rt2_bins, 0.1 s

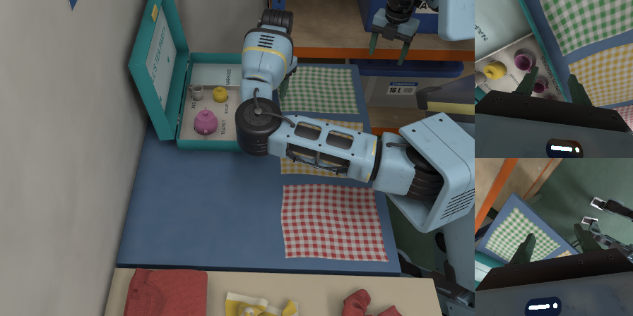R 530 -27 130, 0 0 -100, -85 -52 0, 76. L 579 311 92, 3 -2 -100, -89 -45 -2, 59. Base. Camera -296 833 948, 60 -28 -75, -43 -90 0

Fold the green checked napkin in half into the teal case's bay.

0 130 132 125 128 128 115 86 131 122 127 128 128 116 119 128 128 128
